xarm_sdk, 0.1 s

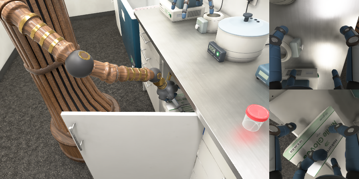R 704 216 588, 34 38 -86, 75 -67 0, 168, tips 0 -83 179, 72 0 179, 0 104 180, 24 -1 118. L 652 470 1070, 0 0 -100, 0 -100 0, 195, tips 0 110 179, 110 0 179, 0 -110 179, -110 0 179. Camera 994 -586 1422, -46 60 -65, 83 55 -8
right.set_servo_cartesian([703.7, 216.4, 587.7, -179.8, -30.6, 48.1])
right.set_gripper_position(729)
right.move_thumb(0.0, -83.1, 178.9)
right.move_index(71.6, 0.3, 179.2)
right.move_middle(-0.2, 104.1, 179.7)
right.move_ring(23.7, -1.3, 117.9)
left.set_servo_cartesian([652.0, 470.0, 1070.4, 180.0, 0.1, 0.0])
left.set_gripper_position(850)
left.move_thumb(0.0, 109.7, 178.9)
left.move_index(109.7, 0.0, 178.9)
left.move_middle(0.0, -109.8, 178.8)
left.move_ring(-109.8, 0.0, 178.8)

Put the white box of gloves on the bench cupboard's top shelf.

right.set_servo_cartesian([693.0, 200.4, 587.6, -179.9, -31.0, 48.1])
right.move_thumb(0.0, -82.7, 178.9)
right.move_index(71.7, 0.3, 179.2)
right.move_middle(0.0, 104.6, 179.5)
right.move_ring(24.1, -1.2, 118.2)
left.set_servo_cartesian([652.1, 470.2, 1070.4, 180.0, 0.0, 0.0])
